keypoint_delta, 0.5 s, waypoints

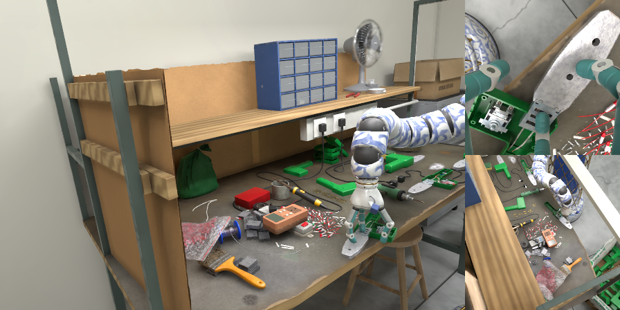R 352 521 849, -1 100 -8, -78 4 63, 77, tips 0 -46 147, 40 23 147, -40 23 146. Camera 555, -2 27 96, 100 9 0

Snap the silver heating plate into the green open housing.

R500507499503500496496501502t500500500i500500500m500500500
